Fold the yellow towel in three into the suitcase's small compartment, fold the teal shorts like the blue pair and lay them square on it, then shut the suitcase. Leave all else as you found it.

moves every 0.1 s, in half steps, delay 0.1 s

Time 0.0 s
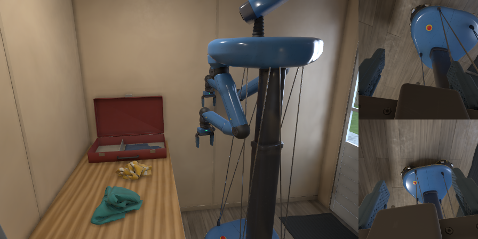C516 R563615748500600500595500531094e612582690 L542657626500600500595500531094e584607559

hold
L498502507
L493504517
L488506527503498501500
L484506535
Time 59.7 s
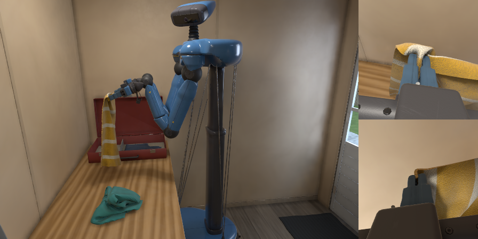C516 R392561642406534489533594505002e476613667 L398561592407534489489500599006e484614589

R494456500498500507500 L493456498499500509500
R494462500498500507500 L494462500500500506500
R496470501500502506500 L496470499499500504500
R498478501 L497480499499500504500
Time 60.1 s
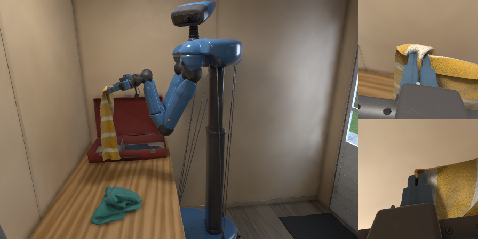C516 R391553642405529489529596504002e470610663 L396553591405530489489500599006e478611591

R500490500501500502500 L500488500
hold
hold
R501498502
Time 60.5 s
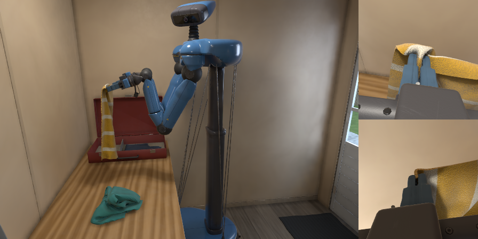C516 R391551642405529489528596504002e469610663 L396551591405529489489500599006e477610591

hold
hold
hold
hold
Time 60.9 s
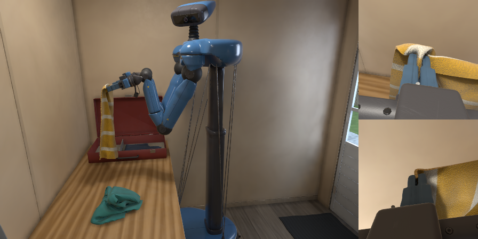C516 R390551642405529489528596504002e469610663 L396551591405529489489500599006e477610591

hold
hold
hold
hold
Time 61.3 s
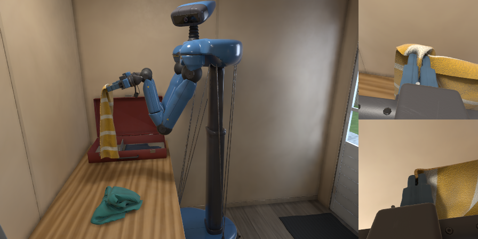C516 R390551642405529489528596504002e469610663 L396551591405529489489500599006e477610591

hold
hold
hold
hold
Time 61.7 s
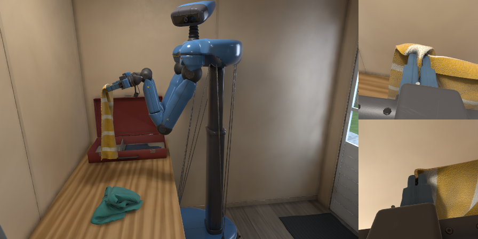C516 R390551642405529489528596504002e469610663 L396551591405529489489500599006e477610591

hold
hold
hold
hold
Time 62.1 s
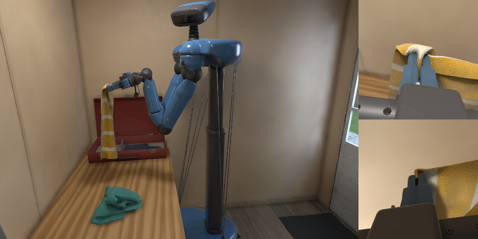C516 R390551642405529489528596504002e469610663 L396551591405529489489500599006e477610591

hold
hold
hold
hold
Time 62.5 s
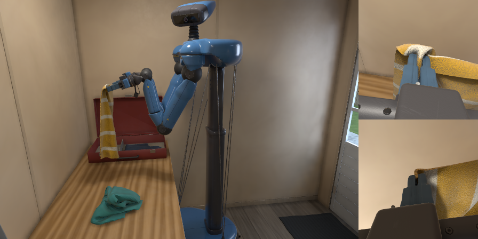C516 R390551642405529489528596504002e469610663 L396551591405529489489500599006e477610591

hold
hold
hold
hold
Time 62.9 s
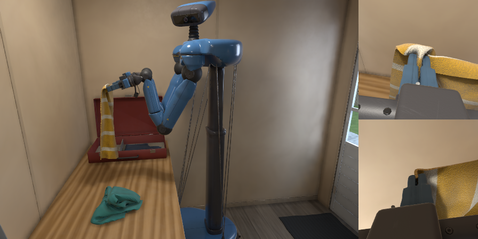C516 R390551642405529489528596504002e469610663 L396551591405529489489500599006e477610591

hold
hold
hold
hold
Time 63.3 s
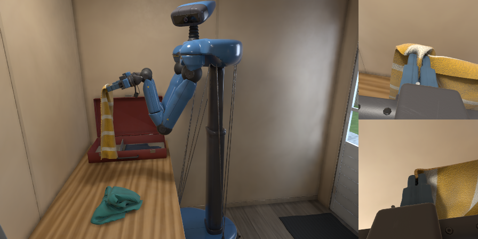C516 R390551642405529489528596504002e469610663 L396551591405529489489500599006e477610591

hold
hold
hold
hold
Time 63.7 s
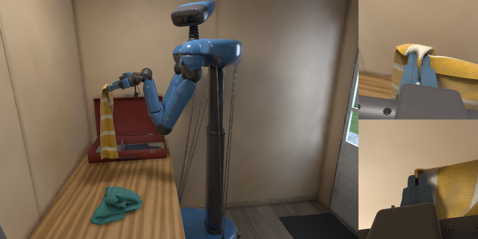C516 R390551642405529489528596504002e469610663 L396551591405529489489500599006e477610591

hold
hold
hold
hold
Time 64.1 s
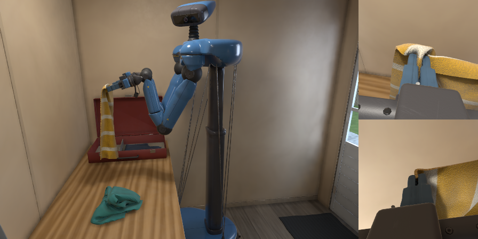C516 R390551642405529489528596504002e469610663 L396551591405529489489500599006e477610591

hold
hold
hold
hold
